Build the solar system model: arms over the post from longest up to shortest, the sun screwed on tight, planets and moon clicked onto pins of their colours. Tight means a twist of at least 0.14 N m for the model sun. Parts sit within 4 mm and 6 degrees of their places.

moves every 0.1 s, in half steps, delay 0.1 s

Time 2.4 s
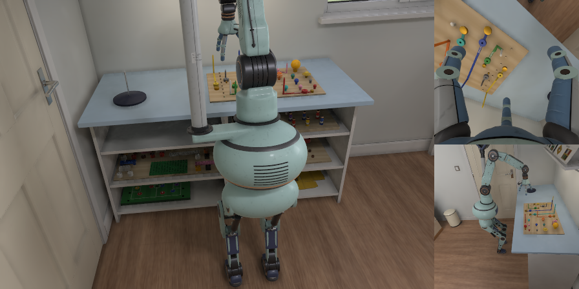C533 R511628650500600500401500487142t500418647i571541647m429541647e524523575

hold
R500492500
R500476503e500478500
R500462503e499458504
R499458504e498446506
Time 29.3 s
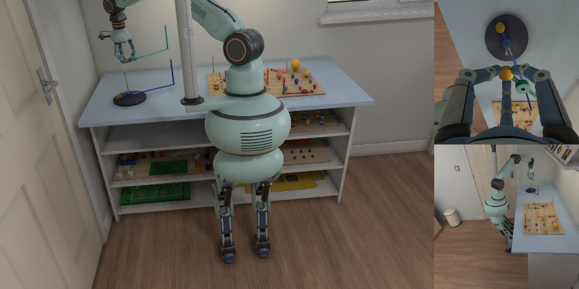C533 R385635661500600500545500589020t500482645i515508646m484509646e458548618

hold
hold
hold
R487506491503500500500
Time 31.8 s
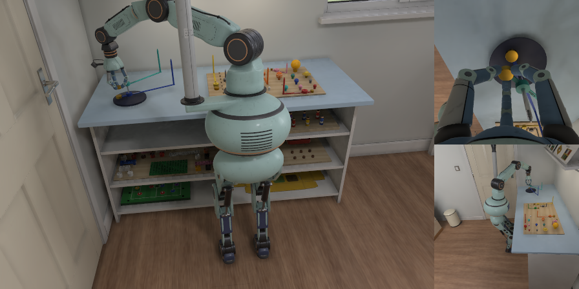C533 R374668652502600501545498589020t500482645i514508646m484509646e444572616

R500532500
R499520502t500521489i472485480m528483479
R500510500t500507497i490494495m511494495
Rt500499500i501500500m499501500
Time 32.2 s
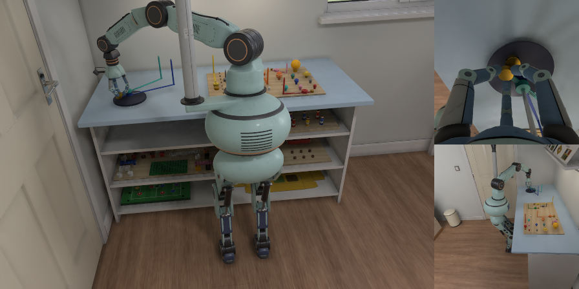C533 R373674652501600501545498589020t500481645i514509646m483509646e444575616

Rt500497500i503501500m498501500
Rt500496500i504502500m496502500
Rt500494500i507504500m495503500
Rt500495501
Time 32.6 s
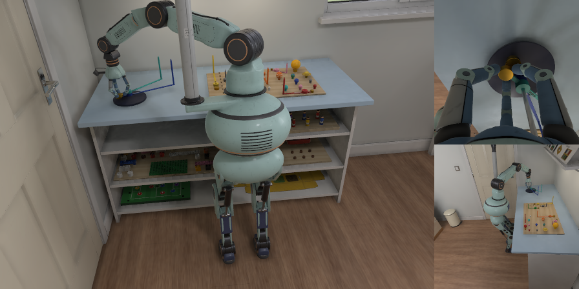C533 R374675652501600502545498589027t500478646i518510646m481511646e443575616

Rt500498500i504503500
Rt500500501
hold
hold
R500482500t500499500
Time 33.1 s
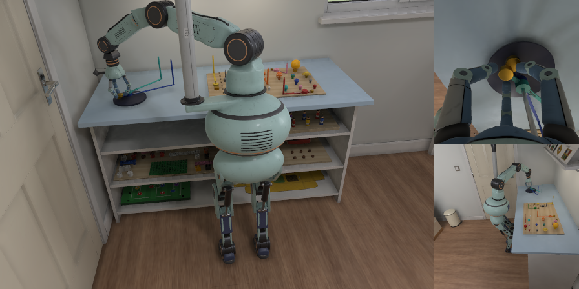C533 R374675652501600502545498589037t500474647i523514646m477513646e444575616

R500460500
R500430500
R502406501t500498500i501501500m499501500
R509396501
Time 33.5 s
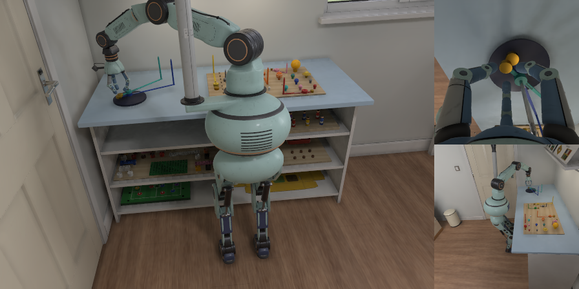C533 R373666652501600502545498589038t500473647i523514646m477513646e445569616

R521398505
R545414513500494500500
R572440520498486499500
R595460529498480499500
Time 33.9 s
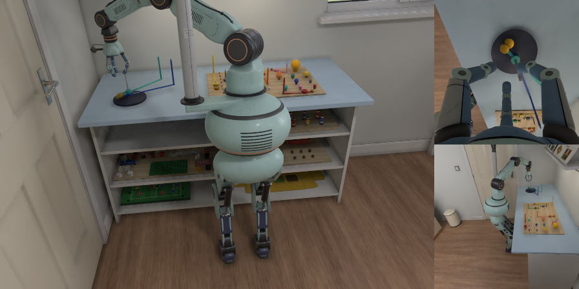C533 R378645653501600502544498590041t500471647i524514646m476514646e452554615

R607474533498478499500
R599488527498480499500
R581498521501482498500
R568504519501482498500
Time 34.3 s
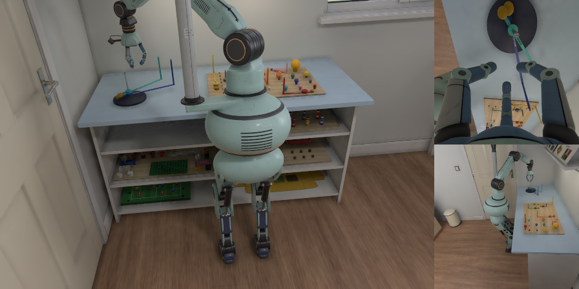C533 R400639659500600501529499596041t500471647i524514646m476514646e466538617

R566506521498480499500
R583512525498474499500
R601520531498466499500
R613528532498464499500
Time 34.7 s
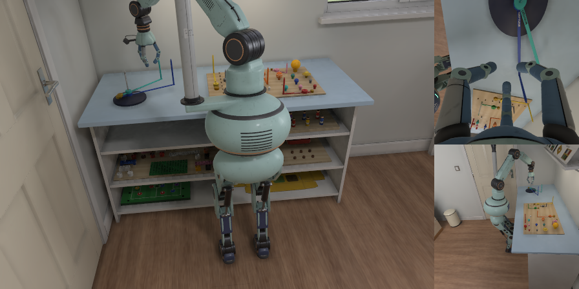C533 R416640664500600501513499599041t500471647i524514646m476514646e475532618

R617536533500462500500
R616538535500462500500
R616540535500462497500
R614540533501464498500
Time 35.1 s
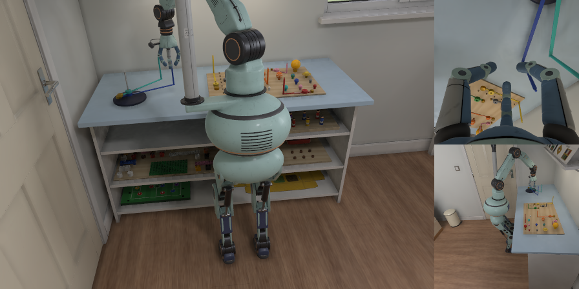C533 R444649673500600500481500598041t500471647i524514646m476514646e488528624

R614540533500466500500
R614540533498468499500
R614540533500470497500
R611538534501474498500
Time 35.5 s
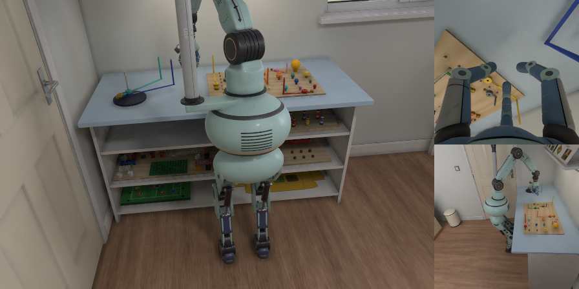C533 R466656679500600500460500592041t500471647i524514646m476514646e496529629

R602536530500478500500
R582532523500484500500
R559526518501490498500
R532522511501494498500
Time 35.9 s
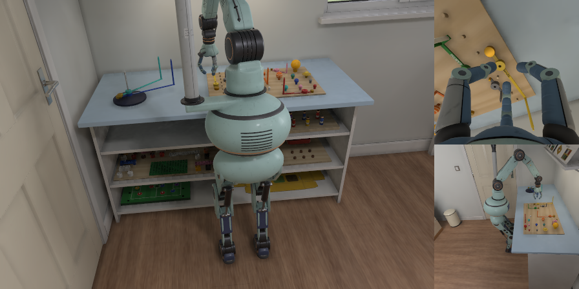C533 R488664685499600500446500584041t500471647i524514646m476514646e505532636

R516522505
R506514502
hold
hold
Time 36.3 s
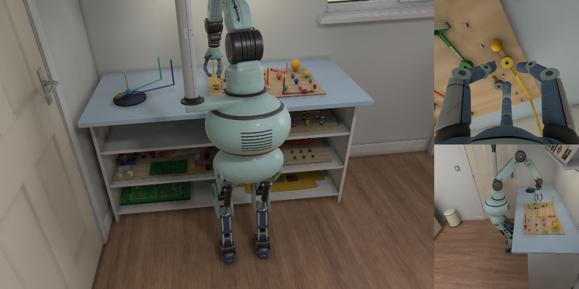C533 R493669687500600500443500582041t500471647i524514646m476514646e506534639

R498500499
hold
hold
R499516502
R500532503
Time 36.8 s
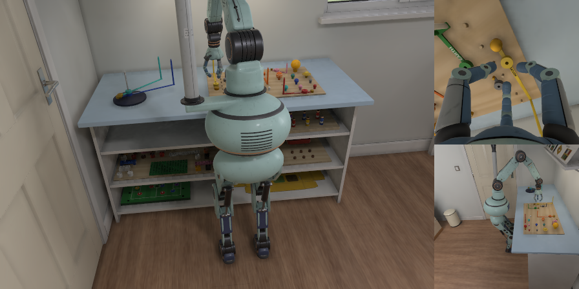C533 R493670687500600500443500582041t500471647i524514646m476514646e506535639

R500546503
R500548503
R499542502
R500528500
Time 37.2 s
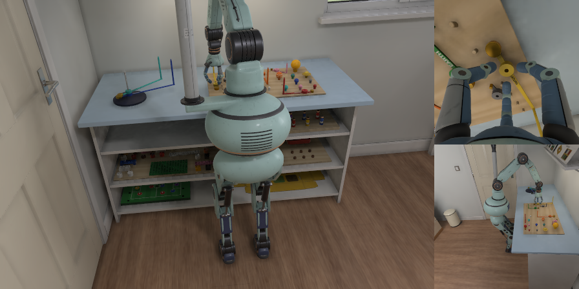C533 R493679687500600500443500582041t500471647i524514646m476514646e505540644

R500514500
R500504500
hold
Rt500505500i497498500m504498500
hold
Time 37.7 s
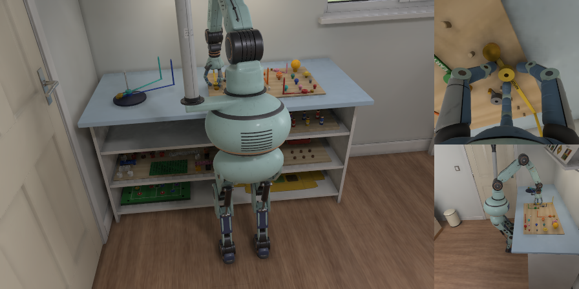C533 R493682687500600500443500582041t500471647i524514646m476514646e504543646

Rt500505500i497498500m504498500
Rt500505500i497498500m504497500
Rt500505500i497498500m504497500
Rt500505500i497498500m504497500
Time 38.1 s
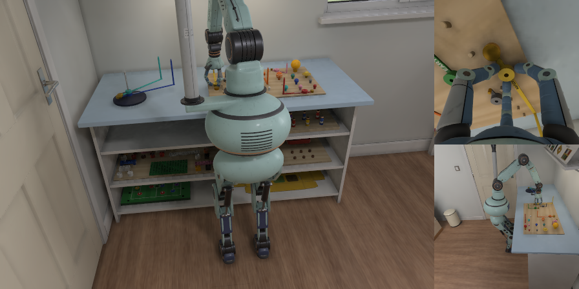C533 R493681687500600500443500582029t500478647i520512646m481511647e504543646

Rt500501500i497498500m502499500
Rt500501499i501500500
Rt500507497i493496497m509495496
Rt500514494i485492493m516490492
Rt500517492i480489489m520487488
Ri481489489
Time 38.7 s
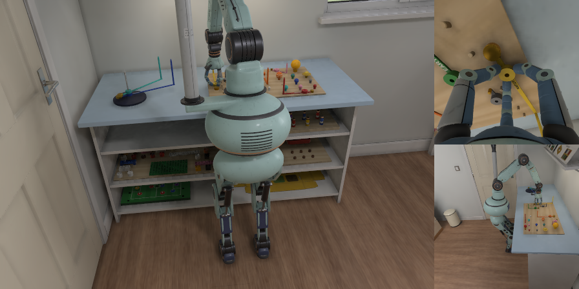C533 R493682687500600500443500582023t500481646i518511646m483510647e504543646

Rt500511495i487493493m514491492
Ri488493494
hold
R500498500
R500486500
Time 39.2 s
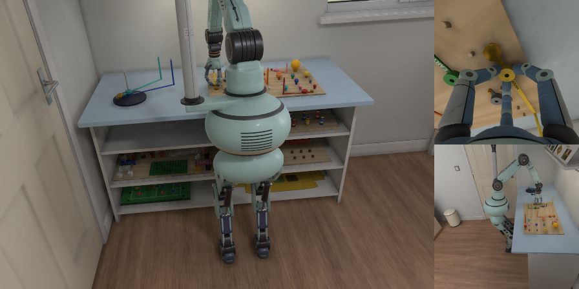C533 R493682687500600500443500582023t500481646i518510646m483510646e504543645

R500472500
R497464500
R491462496
R475462494500506500500t500513494i486492493m516490491
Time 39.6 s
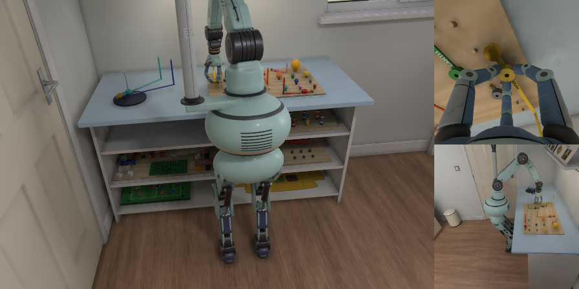C533 R493675687500600500443500582023t500481646i518510646m483510646e505538642

R458460489500512500500t500514493i484491491m518489489
R440452484500518500500t500516492i482490490m520488488
R427444482500524500500
R418440480500530500500
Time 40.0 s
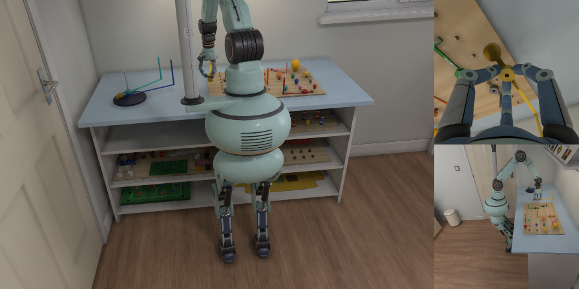C533 R484667685500600500450500587023t500482646i517510646m483510646e502534637

R418442480497532500500
R421442480497534500500
R422444481500536500500
R424448479500536500500
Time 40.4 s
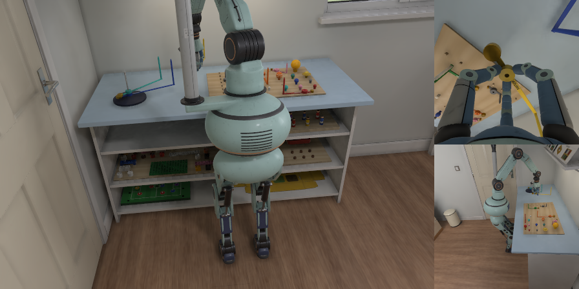C533 R467655681500600500472500596023t500482646i517510646m483510646e496528629

R427456482499534502500
R429460483499536502500
R427464482500536500500
R425468480500536500500
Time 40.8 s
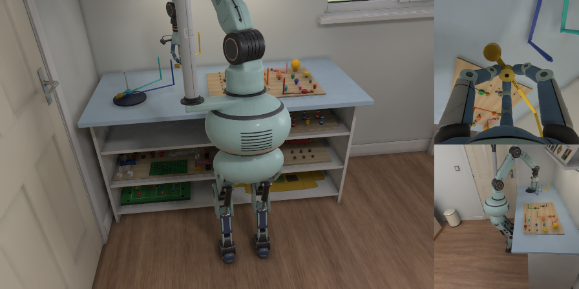C533 R448643676500600500503500600023t500482646i517510646m483510646e490526622

R425472480499536502500
R424476482500536503500
R421478480502536501500
R418482477500534500500
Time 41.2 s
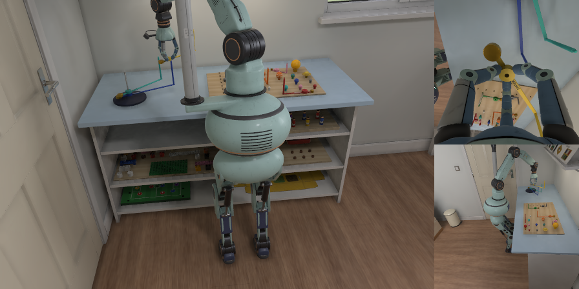C533 R434638672500600500526500596023t500482646i517510646m483510646e485527620

R412486478499536502500
R409492479499536502500
R403494477500534500500
R400496474500532500500
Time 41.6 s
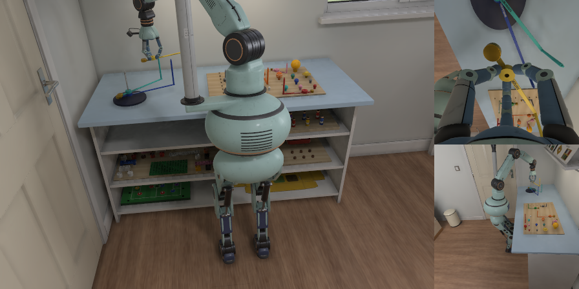C533 R415635667500600500551500586023t500482646i517510646m483510646e475532619

R400498474500530503500
R409500476500524503500
R422500478500518500500t500515493m520487488
R446504486500512500500
